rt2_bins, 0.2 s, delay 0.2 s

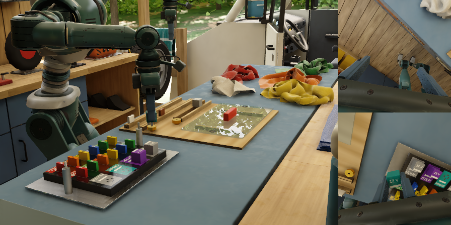R 374 -516 112, 0 0 -100, 15 -99 0, 27. L 411 326 234, 0 0 -100, 0 -100 0, 110. Base. Camera 468 -1590 435, -4 96 -29, 100 3 -3

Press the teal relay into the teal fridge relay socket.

0 117 94 125 127 128 100 254 128 128 128 128 128 128 0 128 128 128
